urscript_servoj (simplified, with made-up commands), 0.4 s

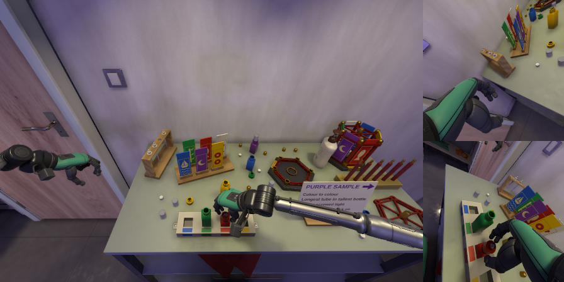R joints 44 46 -83 107 36 -40 24, 381 -53 886, 0 -2 -100, 66 75 -1, 36, tips 15 21 124, 24 73 126, 6 72 125, -10 40 65, -22 39 59. L joints 40 74 -57 76 109 -41 -47, 485 459 968, 1 0 -100, -86 50 -1, 39, tips 15 -20 124, 24 -74 126, 6 -73 125, -10 -40 66, -21 -39 60. Torso joints 422. Base. Head 0 40. Camera 88 0 1490, 76 0 -65, 0 -100 0
right: servoj([0.7663, 0.7993, -1.4480, 1.8686, 0.6222, -0.7052, 0.4183])
right: rq_move(160)
right: set_thumb([0.015, 0.021, 0.124])
right: set_index([0.024, 0.073, 0.126])
right: set_middle([0.006, 0.072, 0.125])
right: set_ring([-0.010, 0.040, 0.065])
right: set_little([-0.022, 0.039, 0.059])
left: servoj([0.6918, 1.2837, -1.0022, 1.3257, 1.9005, -0.7100, -0.8173])
left: rq_move(152)
left: set_thumb([0.015, -0.020, 0.124])
left: set_index([0.024, -0.074, 0.126])
left: set_middle([0.006, -0.073, 0.125])
left: set_ring([-0.010, -0.040, 0.066])
left: set_little([-0.021, -0.039, 0.060])
set_torso([0.422])
set_base([0.000, 0.000, 0.0000])
set_head([-0.0004, 0.7053])

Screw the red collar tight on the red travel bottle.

right: servoj([0.7642, 0.8029, -1.4500, 1.8680, 0.6313, -0.6942, 0.4090])
right: rq_move(170)
right: set_thumb([0.015, 0.024, 0.124])
right: set_index([0.024, 0.068, 0.125])
right: set_middle([0.006, 0.069, 0.125])
right: set_ring([-0.010, 0.040, 0.067])
left: rq_move(153)
left: set_ring([-0.010, -0.040, 0.065])
